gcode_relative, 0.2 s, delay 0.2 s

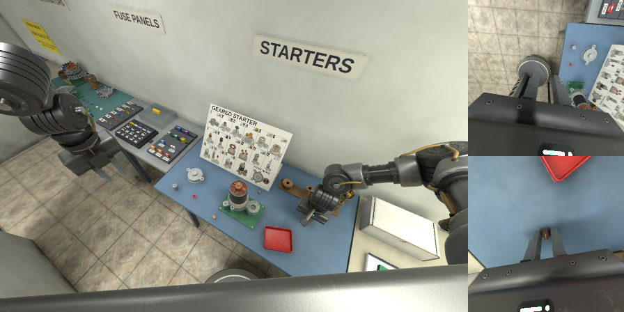R 367 -325 21, -1 0 -100, 59 81 0, 20. L 420 320 356, 0 0 -100, 72 -69 0, 26. Base. Camera 126 -5 777, 62 -4 -78, -6 -100 0

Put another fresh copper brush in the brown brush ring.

T1 G91 G1 X-0.5 Y0.4 Z0.0 A0.0 B0.3 C0.0 S8.1
